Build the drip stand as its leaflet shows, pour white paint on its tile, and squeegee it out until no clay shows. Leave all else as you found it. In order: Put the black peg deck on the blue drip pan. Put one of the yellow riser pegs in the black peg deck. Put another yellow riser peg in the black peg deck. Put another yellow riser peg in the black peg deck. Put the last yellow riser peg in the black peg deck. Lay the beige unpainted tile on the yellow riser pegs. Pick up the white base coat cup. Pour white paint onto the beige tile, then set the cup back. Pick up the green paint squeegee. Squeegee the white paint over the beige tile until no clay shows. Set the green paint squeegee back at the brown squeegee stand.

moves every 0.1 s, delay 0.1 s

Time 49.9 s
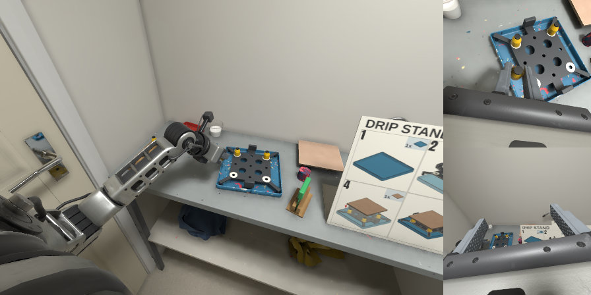C538 R584478279506519598600500494110e619520194 L503604372552569551570500428020e424589296 E533538

L553498479499514500500e530504510
L552499479499514500500e532504508
L549503480500513499500
L542509482500512499500
L528516488500508500500
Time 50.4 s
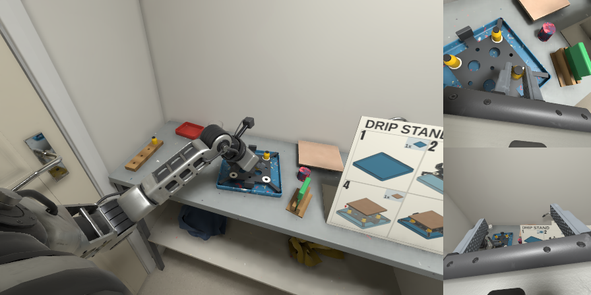C538 R584478279506519598600500494110e619520194 L533606360564569534547500412020e442592302 E533538

L513520494500504500500
L504514498
hold
hold
L499501500
L500503500
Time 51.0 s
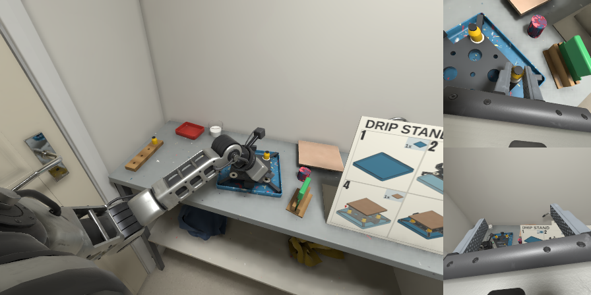C538 R584478279506519598600500494110e619520194 L537611358565569532544500410020e444593300 E533538

L500504501
L500505501
L500506500
L500506500
L500506500
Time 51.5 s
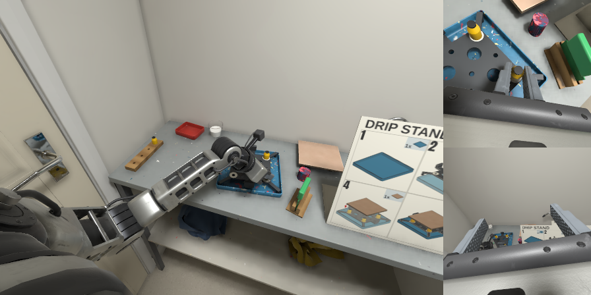C538 R584478279506519598600500494110e619520194 L537613358565569532544500410020e444593300 E533538

L500506500
L500505500
hold
hold
L500502500500500500517
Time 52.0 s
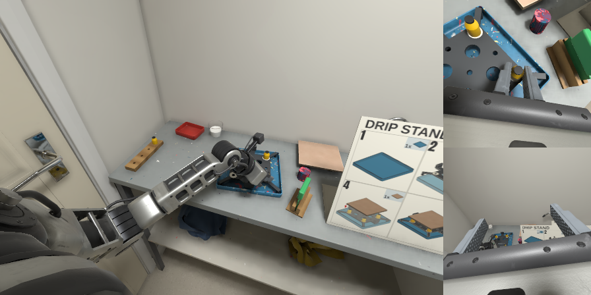C538 R584478279506519598600500494110e619520194 L537615358565569532544500410020e444593299 E533538

hold
hold
hold
L500499500
L499489499
L497477499
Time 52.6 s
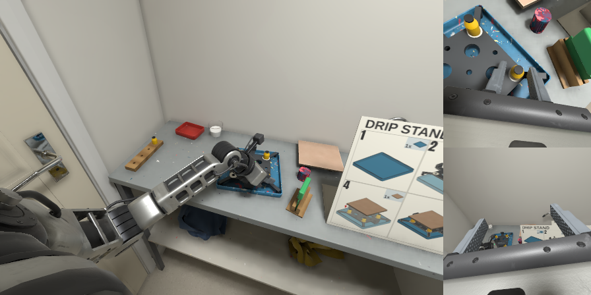C538 R584478279506519598600500494110e619520194 L537614358565569532544500410037e444593299 E533538

L488469503500497500500
L477467509500494500500
L465477516500491500500e482495502
L456492522500488500500e477498496
L452501524500487500500e475498493
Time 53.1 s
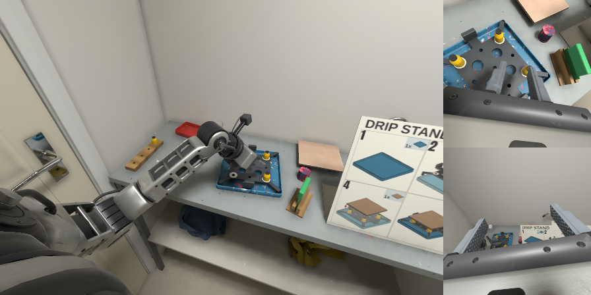C538 R584478279506519598600500494110e619520194 L524601363562569539553500415037e438590302 E533538

L452502525500486500500
L452502525500486500500
L451502524500486500500
L451502524500486501500
L451501524500486501500
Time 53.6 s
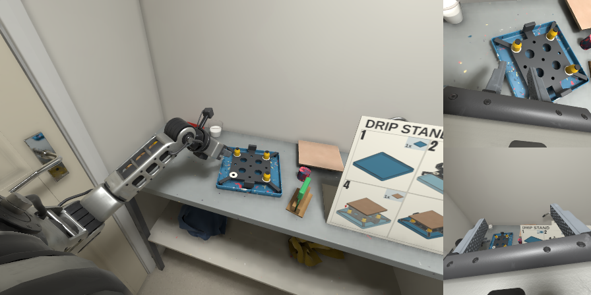C538 R584478279506519598600500494110e619520194 L498602376550569553573500432037e425588298 E533538

L451501525500486500500e487496494
L451502524500486500500e489497494
L451503524500487500500e489496496
L451502524500487500500e490495498
L451502523500486501500e492495500
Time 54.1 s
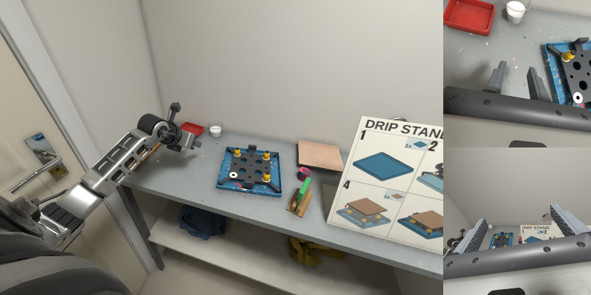C538 R584478279506519598600500494110e619520194 L468604391533569565589499455037e416585295 E533538

L451501523500486501500e494495502
L451501524500486500500
L451501524500486500500
L451501523500486500500
L452502522501486501500
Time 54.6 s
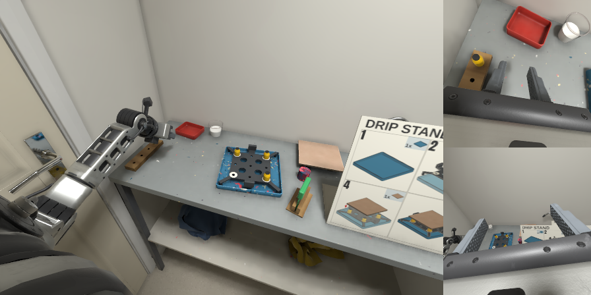C538 R584478279506519598600500494110e619520194 L441604404515569571598499480037e413582297 E533538

L459501518501488501500
L470501513500492500500
L483501508500495500500
L494500503
hold
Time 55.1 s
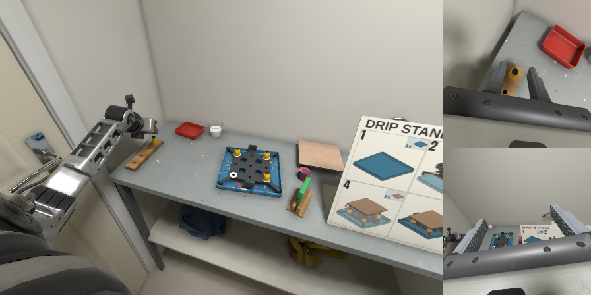C538 R584478279506519598600500494110e619520194 L427605410505569572600500493037e413579300 E533538

hold
L501509503
L501518506
L501522506
L501521504
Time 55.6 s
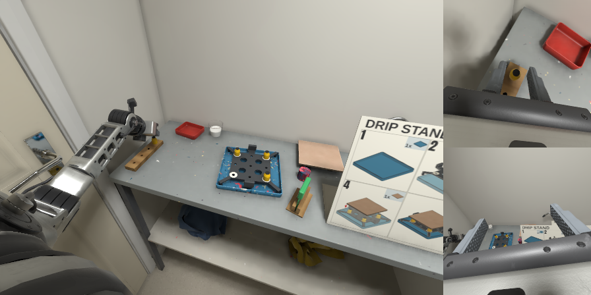C538 R584478279506519598600500494110e619520194 L427611412505569572600500494037e415580301 E533538

L501519502
L500515501
L500508500
hold
L500500500
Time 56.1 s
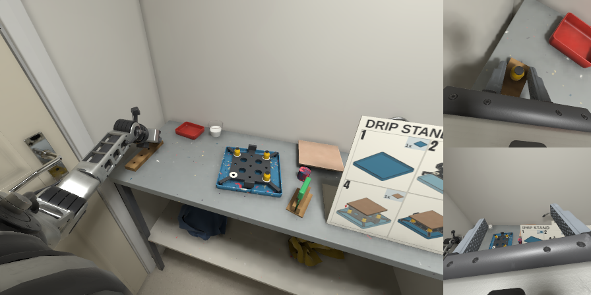C538 R584478279506519598600500494110e619520194 L427617413505569572600500493037e417581301 E533538

L500500500500500500463
hold
hold
hold
L500495500
L500486500e500499501
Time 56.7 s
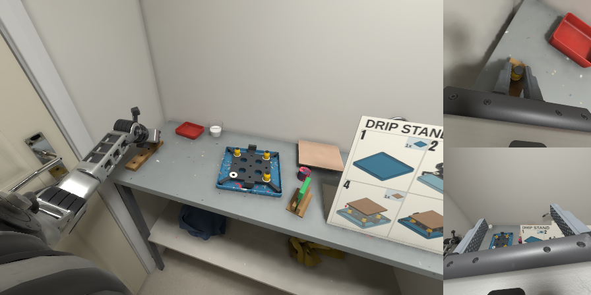C538 R584478279506519598600500494110e619520194 L428617413505569572600500493021e417581301 E533538

L500479500
L500477500
L499482500
L500491500
hold
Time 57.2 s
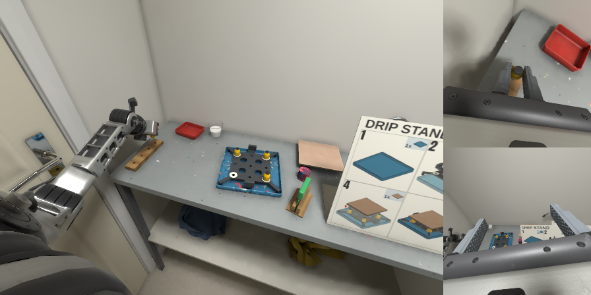C538 R584478279506519598600500494110e619520194 L427607413505569572600500494021e416579302 E533538

hold
hold
L513499493500504500500
L527499485500508500500
L538499477500510500500
L546498473500512500500
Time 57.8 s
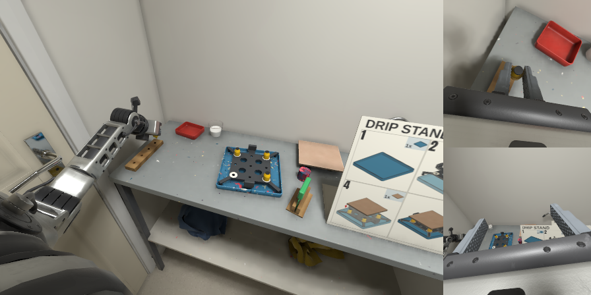C538 R584478279506519598600500494110e619520194 L435607408510569572599500486021e414582298 E533538

L549497471499514500500e501509488
L550498471499514500500
L550498471500514500500
L550498471500514500500
L549497471500514499500
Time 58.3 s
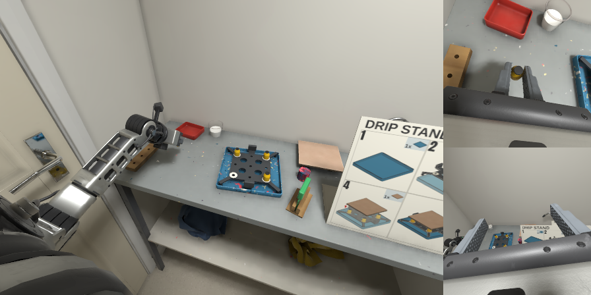C538 R584478279506519598600500494110e619520194 L462606392527569567592501462021e415586293 E533538

L549497470499514499500
L549498470499514500500
L549497471500514500500
L549497471500514500500
L549498470500514500500e517508503
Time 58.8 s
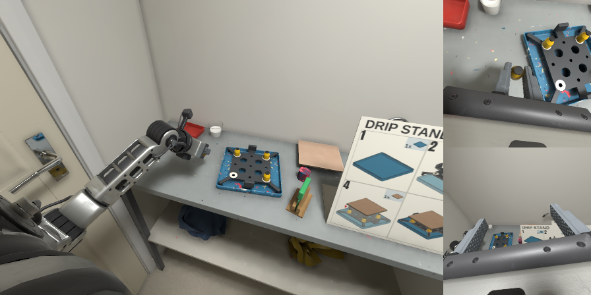C538 R584478279506519598600500494110e619520194 L489604376544569558579500439021e420589293 E533538

L546503472500513499500
L540509475500511499500
L526516484500507500500
L512520493500504500500
L504514497
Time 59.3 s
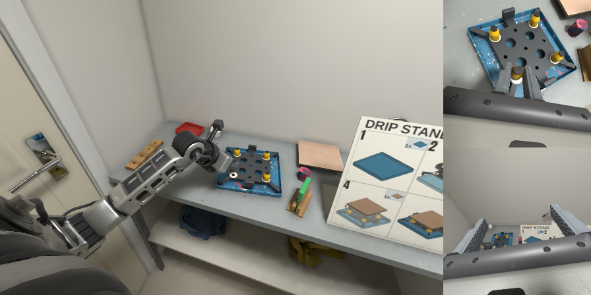C538 R584478279506519598600500494110e619520194 L508607364554569549567500426021e426592293 E533538

L500505499
hold
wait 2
L500501500
L500503500
L499505500
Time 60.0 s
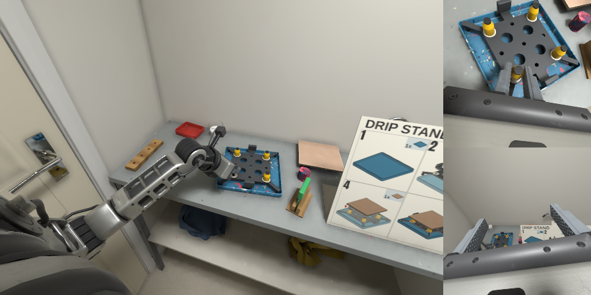C538 R584478279506519598600500494110e619520194 L509611364555569548566500425021e427593292 E533538

L499505501
L499505501
L499506500
L499508500
L500507500
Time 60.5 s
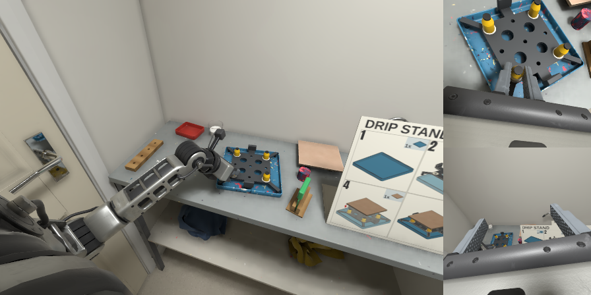C538 R584478279506519598600500494110e619520194 L509614364555569548566500425020e426594291 E533538

L500505500
hold
hold
L500502500499500500517
hold
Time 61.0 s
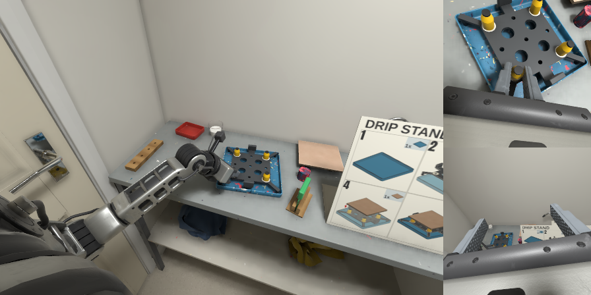C538 R584478279506519598600500494110e619520194 L509615364555568548566500425020e426594291 E533538

hold
hold
L500499500
L500491499
L498480498
L495469498501501500500
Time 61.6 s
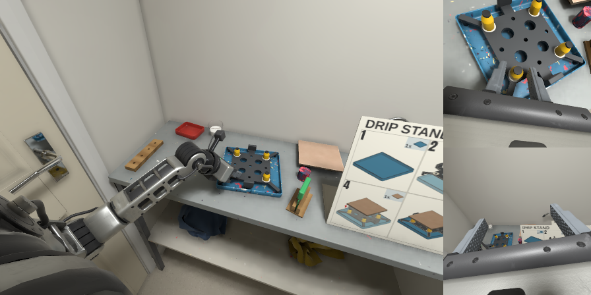C538 R584478279506519598600500494110e619520194 L509613363555569547566499425037e426593291 E533538

L492463498500504500500
L486466498500508500500
L480474498500513500500e478482509
L478480498500515500500
L480483499500515500500
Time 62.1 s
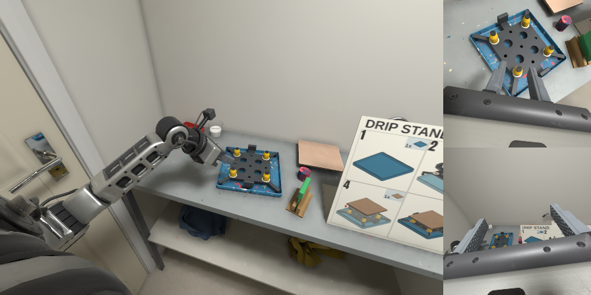C538 R584478279506519598600500494110e619520194 L500596362562569538552500414037e416584297 E533538

L484487499500512500500
L488491500500509500500
L493496500
L498499500
hold
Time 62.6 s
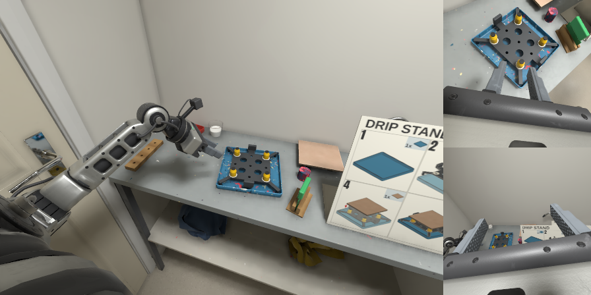C538 R584478279506519598600500494110e619520194 L495591362567569529539500408037e411579298 E533538

hold
B501500497
B506500488
B513500473
R502501501 B520499459
L502500501 B525499447
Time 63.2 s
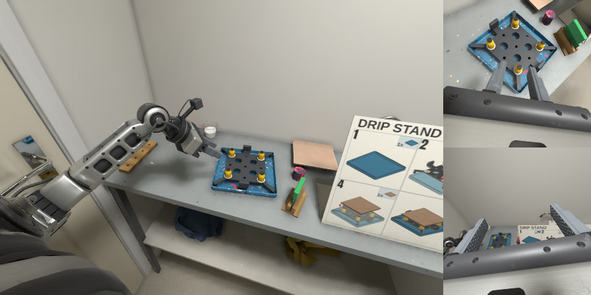C538 R584478279507519598600499493110e619520194 L495591362567569529540500408037e411580298 E533538

R501500499 L502500500 B529498438
R501500499 L501500500500501500500 B532498431
B534498428
L501500500 B534498429
B532498433
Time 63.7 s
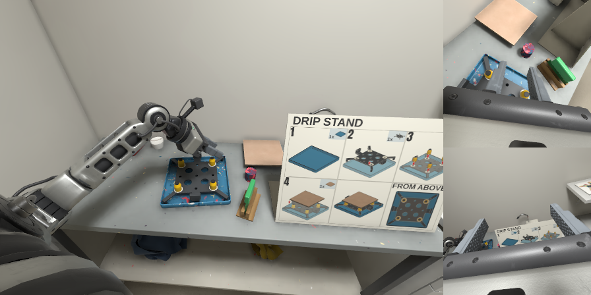C538 R584478278506519598600500493110e619520194 L495591362567569528539500408037e411579298 E533538

B529498439
L499500499 B524499448
B518499460
R498499500 B512499474
L498499499 B505500489
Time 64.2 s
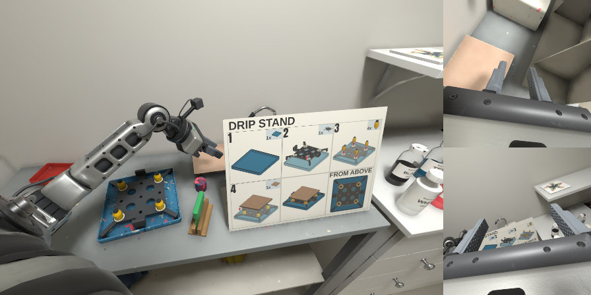C538 R584478278506519598600500494110e619520193 L495591362567569528539500408037e412579299 E533538

L498499500500499500500
R498500500
R499500500
hold
hold
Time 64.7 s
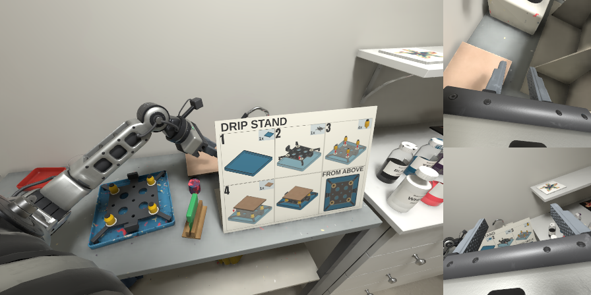C538 R584478279506519598600500494110e619520194 L495591362567569529540500408037e411579298 E533538

hold
hold
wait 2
L501499499499500499500
L502497498498499496500e498499499
L504494497496498493500
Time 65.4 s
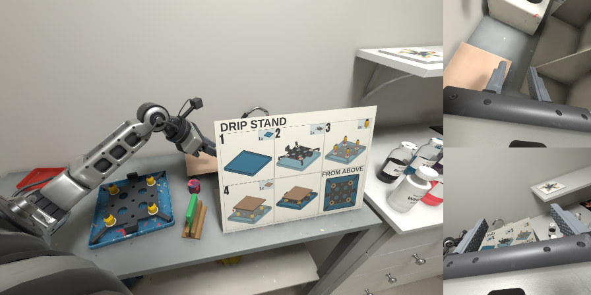C538 R584478279506519598600500494110e619520194 L495591362567568528540499408037e411579298 E533538

L505491496494497490500e495498497
L506488495492496488500e493496496
L506484494490495485500e492496495
L507480494488494482500e492497494
L506476494486493480500e491497494
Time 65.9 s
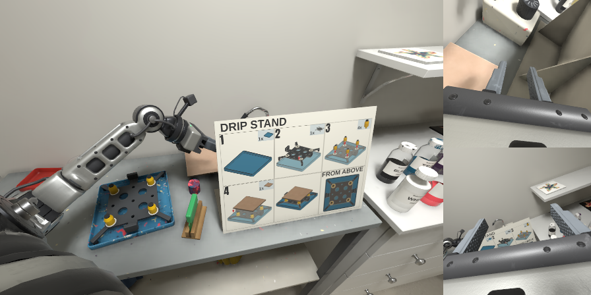C538 R584478279506519598600500494110e619520194 L498584359580555525544476413037e407578295 E533538

L505472496484493477500e490495494
L503468498481492475500e489494493
L499464501478490474500e489493493
L495462503476490472500e488493492
L491461507474489471500e488492492
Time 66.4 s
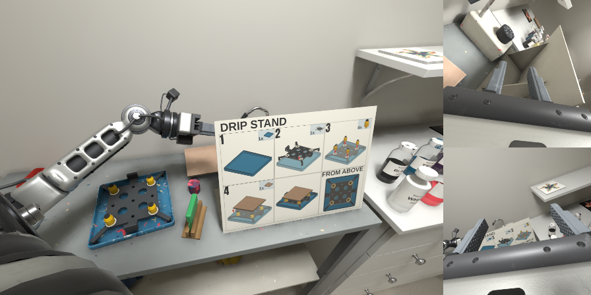C538 R584478279506519598600500494110e619520194 L499567358594523525534430438037e401574292 E533538

L487460511472489470500e488491492
L482461515470488469500e489490493
L477464520467488468500e489490493
L473469524466488468500e489489494
L469476527465488468500e490488494
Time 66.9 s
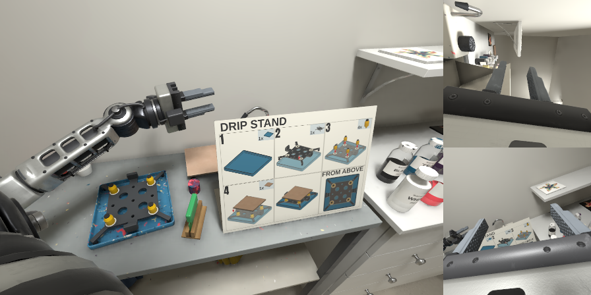C538 R584478279506519598600500494110e619520194 L489546366589488544490401493037e394568288 E533538

L467483528464488468500
L466491528464487469500
L466499528464487470500
L467508526463487471500
L469516522463487472500e492486498
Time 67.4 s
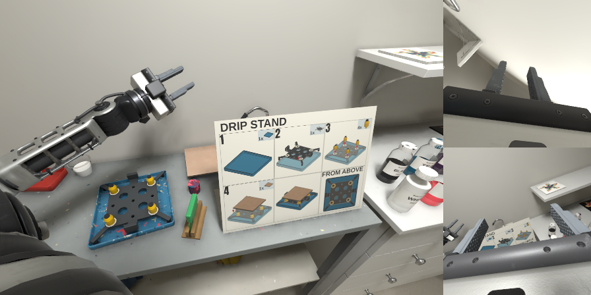C538 R584478279506519598600500494110e619520194 L473541380567481572439432540037e390563286 E533538

L472523517464487473500e495490498
L475528512465487475500e495488499
L478531507466487478500
L483533502468487480500
L486534497470487482500e497490501
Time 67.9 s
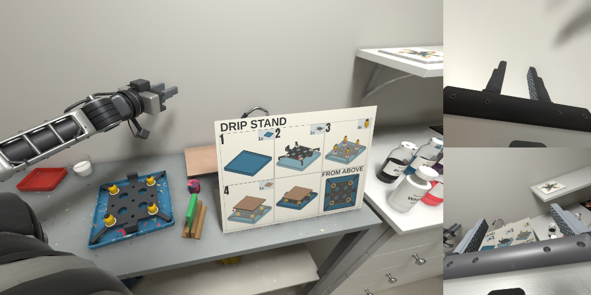C538 R584478279506519598600500494110e619520194 L458554388543511589410502544037e387555285 E533538

L489533492471488484500e497489501
L492531489473489487500e498488503
L494528487476490489500e498491502
L496525486479492491500e499493502
L498521486482493493500e499495501
